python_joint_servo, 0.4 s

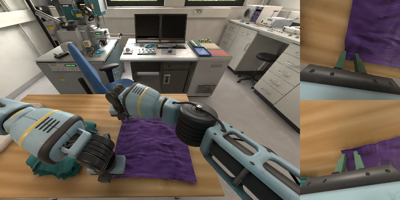R joints 101 -17 -89 46 71 -82 -116, 538 137 14, 8 0 -100, 0 -100 0, 23. L joints 118 35 -119 138 71 -70 -74, 289 140 14, -3 0 -100, 0 -100 0, 25. Torso joints 408. Base. Head 0 45. Camera 193 0 517, 71 0 -70, 0 -100 0
right.servo_j([1.768, -0.302, -1.545, 0.800, 1.245, -1.433, -2.021])
right.gripper.move(0.023)
left.servo_j([2.058, 0.616, -2.076, 2.415, 1.235, -1.230, -1.294])
left.gripper.move(0.025)
torso.move(0.408)
base.move(0.000, 0.000, 0.000)
head.move(0.001, 0.782)

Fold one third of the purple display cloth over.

right.servo_j([1.767, -0.286, -1.549, 0.820, 1.241, -1.439, -2.016])
right.gripper.move(0.015)
left.servo_j([2.049, 0.597, -2.072, 2.403, 1.235, -1.229, -1.286])
left.gripper.move(0.014)
